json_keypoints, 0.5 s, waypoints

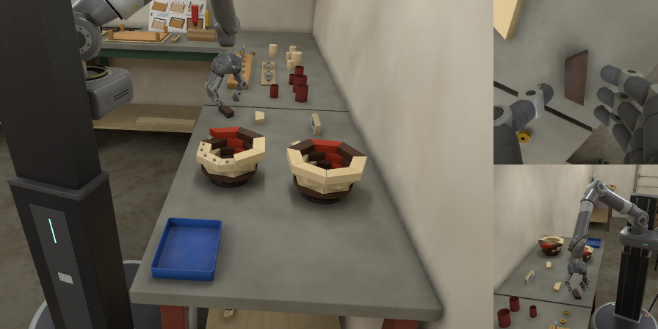R 595 -212 69, 0 0 -100, -70 72 0, 57, tips 0 -41 176, 30 39 178, 0 39 179, -30 38 178. Base. Camera -795 -729 610, 83 25 -49, 31 -95 3
{"arm": {"points": [596.0, -212.3, 189.4, 622.2, -239.9, 69.4, 568.8, -184.9, 69.5], "thumb": [0.0, -41.5, 175.8], "index": [30.3, 38.9, 177.9], "middle": [0.0, 38.5, 178.5], "ring": [-30.3, 38.1, 178.3]}, "base": [0.0, 0.0, 0.000]}

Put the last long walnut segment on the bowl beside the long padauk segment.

{"arm": {"points": [597.2, -210.9, 189.1, 624.2, -238.7, 69.2, 570.6, -183.7, 69.0], "thumb": [0.0, -41.0, 175.8], "index": [30.3, 39.1, 178.7], "middle": [0.0, 38.6, 178.4], "ring": [-30.3, 38.2, 178.2]}, "base": [-0.2, 0.0, 0.000]}
